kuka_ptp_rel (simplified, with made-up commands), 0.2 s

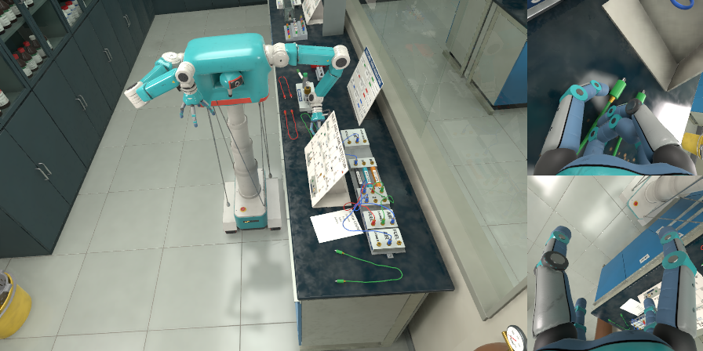R joints 86 40 -46 102 99 -115 -8, 401 -120 1290, 0 0 -100, 0 100 0, 126, tips 0 -73 123, 72 0 123, 0 72 123, -72 0 123. L joints 0 87 -96 116 112 58 147, 134 484 871, 70 2 -71, 71 4 70, 0, tips 0 -17 96, 20 0 124, 0 17 68, -20 0 123. Torso joints 615. Base. Camera 1650 225 2226, -67 -4 -74, 3 100 -8

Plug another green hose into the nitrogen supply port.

L: PTP_REL {A1 -0.04, A2 -1.37, A3 0.24, A4 -1.41, A5 0.21, A6 -0.14, A7 -0.01}
